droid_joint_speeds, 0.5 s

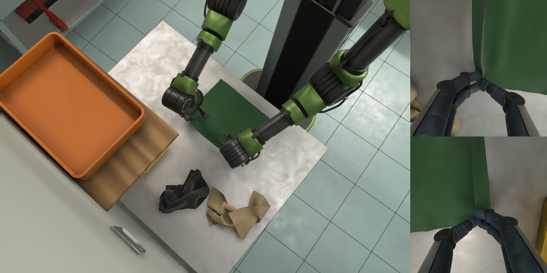R joints -11 5 68 8 -107 13, 413 -145 850, 9 0 -100, 99 -4 9, 0, tips 0 -4 143, 12 0 145, -12 4 147. L joints -17 9 63 9 -106 15, 421 102 849, 8 0 -100, -100 4 -8, 0, tips 0 8 145, 12 -5 146, -12 -3 146. Torso joints 842. Base. Camera 729 210 2141, -21 -19 -96, -66 75 0

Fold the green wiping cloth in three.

[0.00, 0.00, 0.00, 0.01, -0.02, 0.00, 1.00, 0.000, -0.020, 0.010, 0.000, 0.017, 0.008, 0.000, 0.019, 0.008, 0.00, 0.00, 0.01, 0.00, -0.01, 0.00, 1.00, 0.000, 0.000, 0.000, 0.000, 0.000, 0.000, 0.000, 0.000, 0.000, 0.000, 0.000, 0.000, 0.000]
